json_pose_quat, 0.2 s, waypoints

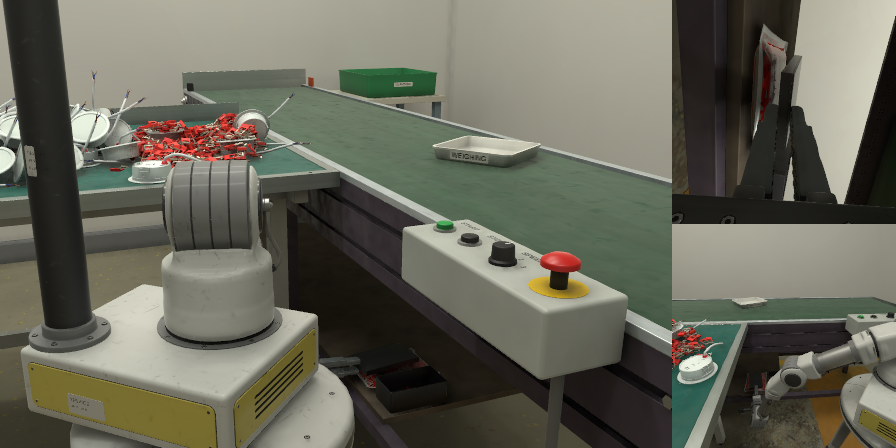R 630 69 40, 78 -60 -15, 12 -9 99, 11. Camera -644 -438 769, 88 38 -29, 39 -92 0
{"arm": {"position": [0.630, 0.069, 0.040], "rotation": [0.584, 0.681, 0.336, 0.287], "gripper": 0.011}}

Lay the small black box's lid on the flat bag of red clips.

{"arm": {"position": [0.630, 0.069, 0.030], "rotation": [0.566, 0.694, 0.345, 0.282], "gripper": 0.009}}
